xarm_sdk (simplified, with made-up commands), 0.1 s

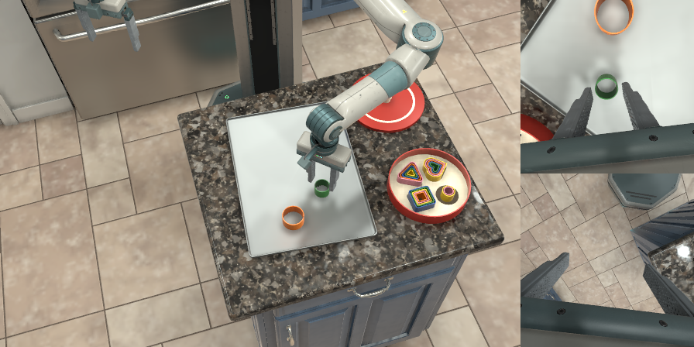R 469 -230 235, 0 0 -100, 0 100 0, 128. L 632 424 56, 0 0 -100, -16 -99 0, 51. Base. Camera 1483 633 1481, -49 -22 -84, -33 94 -6
right.set_servo_cartesian([469.3, -229.6, 235.2, 180.0, -0.1, 179.9])
right.set_gripper_position(850)
left.set_servo_cartesian([632.0, 423.7, 55.6, 179.9, 0.1, -9.5])
left.set_gripper_position(339)
base.move(0.0, 0.0, 0.0)

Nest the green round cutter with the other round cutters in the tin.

right.set_servo_cartesian([469.4, -229.5, 235.2, 179.9, 0.0, 179.9])
left.set_servo_cartesian([631.7, 426.0, 41.5, 179.9, 0.2, -9.5])
